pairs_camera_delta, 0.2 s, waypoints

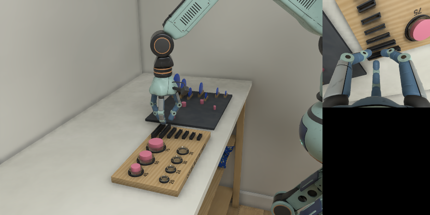R 12 34 1062, 4 93 38, -95 15 -27, 26, tips 0 -21 147, 18 10 147, -18 10 147. Base. Camera 504, -4 -92 -38

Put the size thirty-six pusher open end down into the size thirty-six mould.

position x=+30 y=-35 z=+83 rotation rx=+0.2 ry=-0.4 rz=-0.2 grip=+1 thumb thumb_x=+0 thumb_y=+0 thumb_z=+0 index index_x=+0 index_y=+0 index_z=+0 middle middle_x=-1 middle_y=+1 middle_z=+0 | base forward=+0 left=+0 turn_left=+0.0
